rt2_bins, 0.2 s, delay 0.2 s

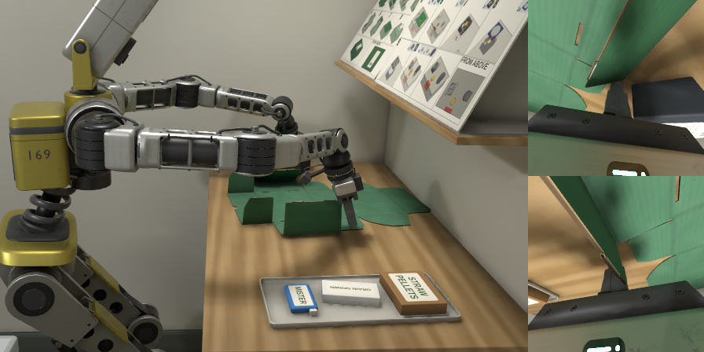R 636 -178 821, 29 -9 -95, 30 95 0, 0. L 652 235 822, 30 6 -95, -22 97 -1, 0. Base. Camera 5 -1335 1356, 31 90 -31, 95 -31 3

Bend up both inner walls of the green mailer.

0 129 128 127 128 128 128 255 129 128 127 128 128 128 255 128 128 128
